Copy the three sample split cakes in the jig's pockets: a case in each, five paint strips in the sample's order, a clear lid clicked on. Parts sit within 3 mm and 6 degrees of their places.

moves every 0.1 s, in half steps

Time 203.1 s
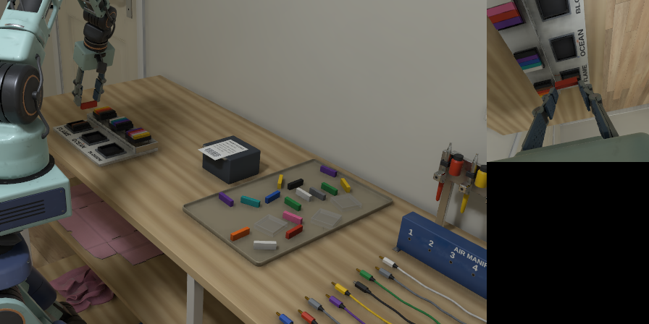C527 R394664663476594526425500433049e408548573

R444550540
R466554524
R484544512
R494530504
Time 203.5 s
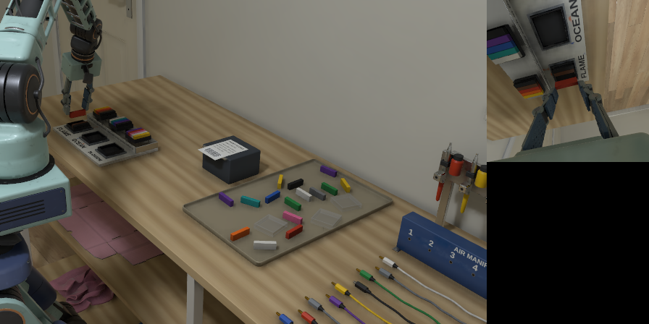C527 R385674669477594527424500435049e403558579

R498514502
R502504500500502500500
hold
hold
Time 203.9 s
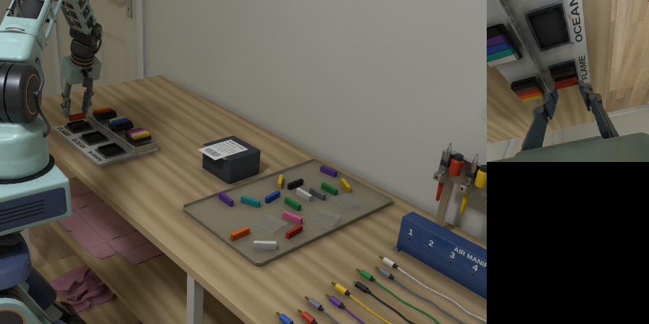C527 R385676669477593527424500435049e403560579

R502502498
R504506498
R504510498
R502514500
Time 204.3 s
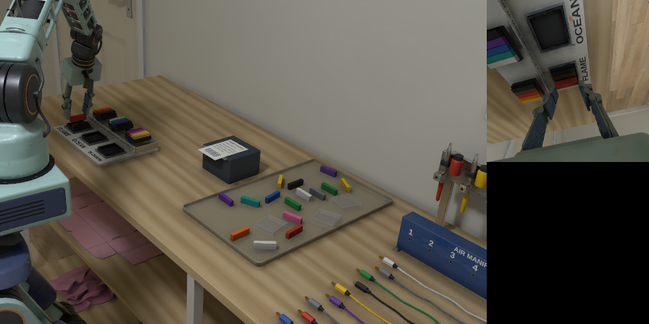C527 R386678669477593527424500435049e403560579

R500516500
R498514500
R500512500
R500512500
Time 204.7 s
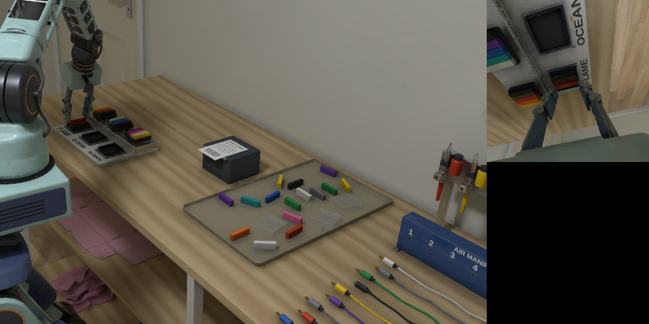C527 R385681669477593527424500435049e404562580

R500510500
R500506500
hold
hold
hold
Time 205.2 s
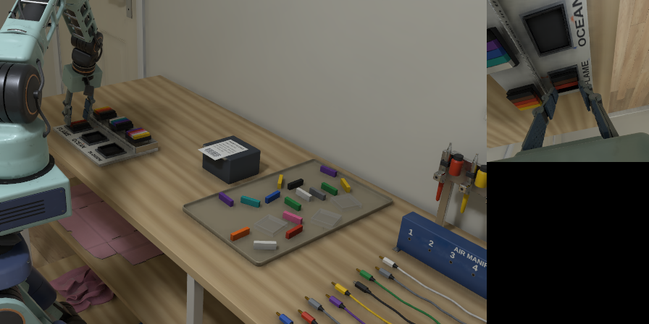C527 R386682669477593527424500435049e404563581

R500500498500500500510
R500500498500500500508
R500500500
hold
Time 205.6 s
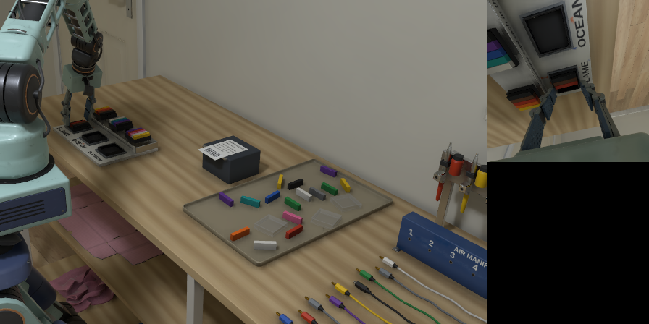C527 R386682669477593527424500435057e404563581

hold
hold
R500488500
R500476500500500500503
R504458496
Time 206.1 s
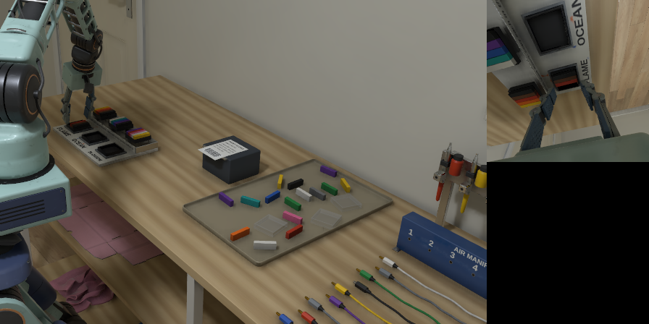C527 R386680669477593527424500435059e404561580

R512448486498500498500
R534444466
R552454446496500498500e520440464
R568472432494500498500e526444462
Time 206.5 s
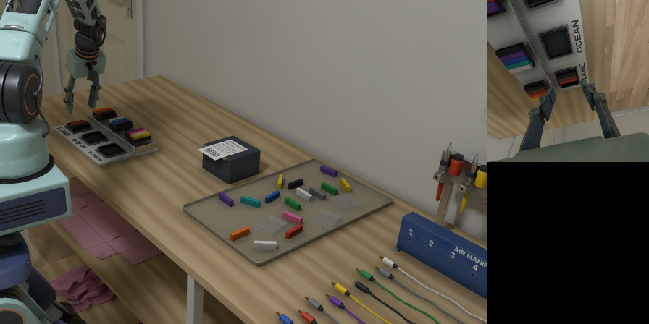C527 R392669662478594526424500435060e406550574

R572488426494500496500
R574496424494500496500
R574498422494498496500
R574500422494498496500
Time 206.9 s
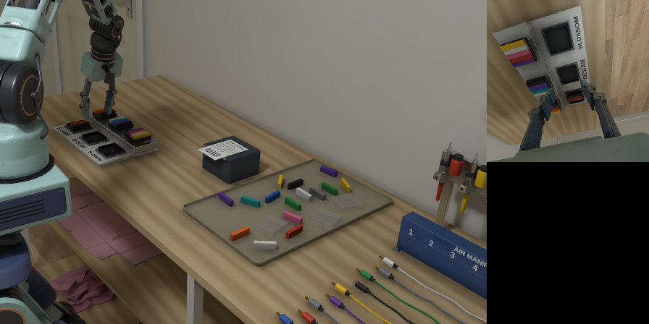C527 R408667645481595523424500435060e414540565

R576502422494500496500
R574502422494500496500
R574500422494500496500
R576500422494500496500e524478466
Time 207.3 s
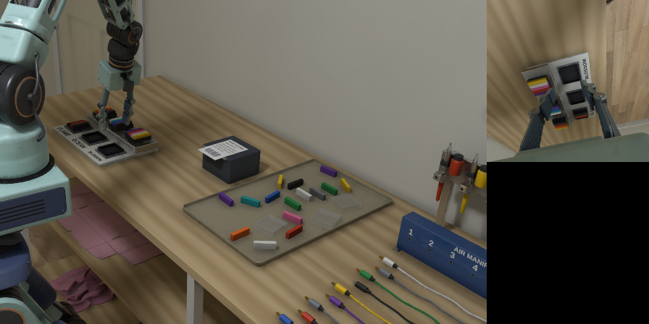C527 R424667627484597520424500435060e423533557

R576500422494498496500
R574500422492498494500
R576500422492500494500
R574500422494500496500
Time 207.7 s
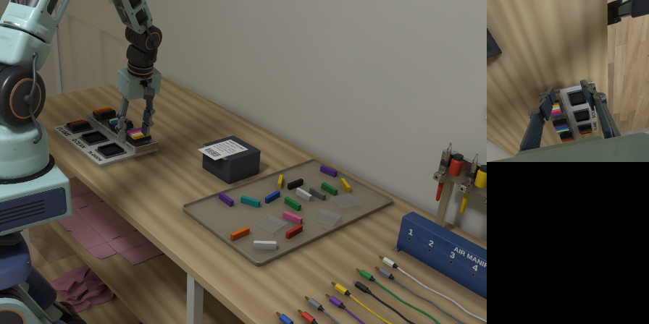C527 R440667610487598516424500435060e428529549

R576500422494500496500
R576500422494500494500
R574500422494500494500
R574500422494500494500
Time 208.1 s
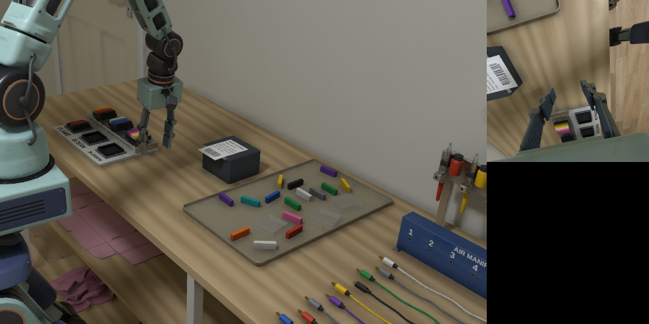C527 R457667592490599512424501435060e434527541

R574502422492500496500e518496478
R576500422492500496500e518498478
R574500422494500496500e522498476
R574500420494500494500
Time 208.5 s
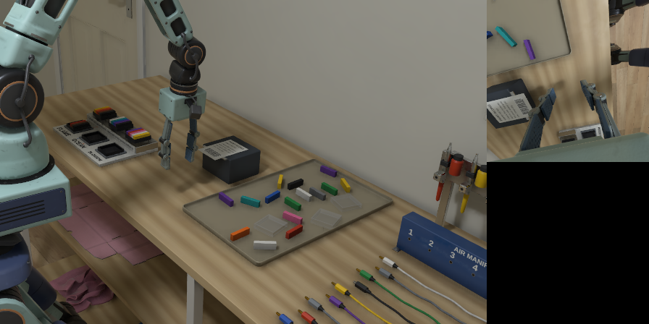C527 R473667575493599508425500434060e439526535

R574500422494498494500
R574500422494500496500
R576500422494500496500
R576500422496500496500
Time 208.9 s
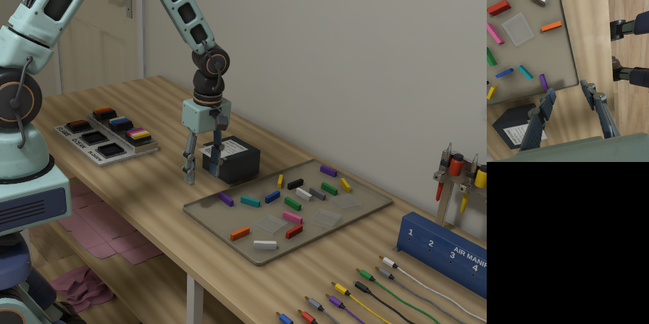C527 R489667557496600504425500434060e446527529

R574504422496500496500
R572516422496500494500
R566528430496500496500e540524490
R552540446496500496500e540530500
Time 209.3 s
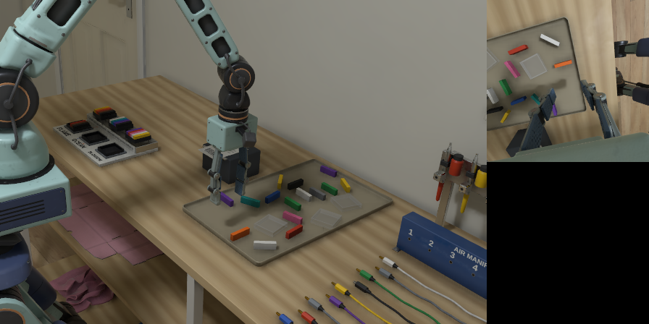C527 R504670541498600502425500434060e454530524

R534546466496500496500
R516540482
R506526494
R502512500
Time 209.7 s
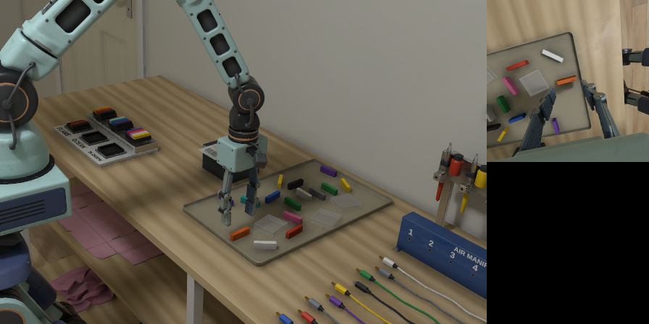C527 R509678536499600500425500434060e461536524

R502504500
hold
hold
R498514500
